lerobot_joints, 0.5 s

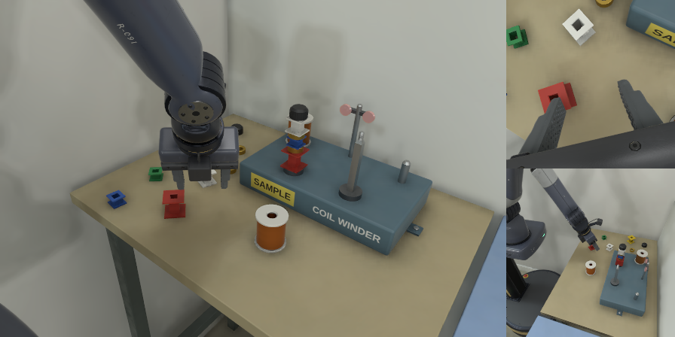R joints 3 38 108 52 22 -88, 497 47 75, 33 28 -90, 63 -78 -1, 61. Torso joints 529. Camera 89 -316 451, 71 46 -54, 55 -83 2
{"j1.pos": 2.6, "j2.pos": 37.6, "j3.pos": 108.3, "j4.pos": 51.7, "j5.pos": 22.3, "j6.pos": -87.8, "grip.pos": 55, "t1.pos": 529.2}

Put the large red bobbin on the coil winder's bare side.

{"j1.pos": -3.5, "j2.pos": 38.0, "j3.pos": 113.9, "j4.pos": 68.1, "j5.pos": 17.4, "j6.pos": -101.1, "grip.pos": 55, "t1.pos": 529.2}
